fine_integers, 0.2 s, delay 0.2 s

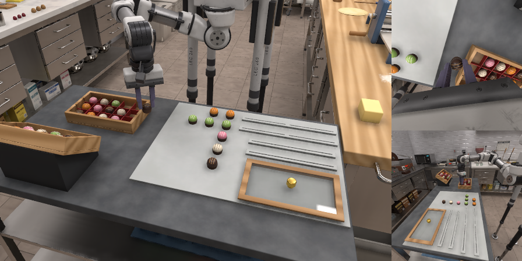R 683 -83 98, 0 -1 -100, 64 -77 1, 28. Base. Camera 1403 371 603, -75 -30 -59, -37 93 0
68302,-8332,9834,29469,10606,-85,2806,0,0,0

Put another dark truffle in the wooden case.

62825,-18148,9096,31198,3258,-235,2458,-20,-18,-1
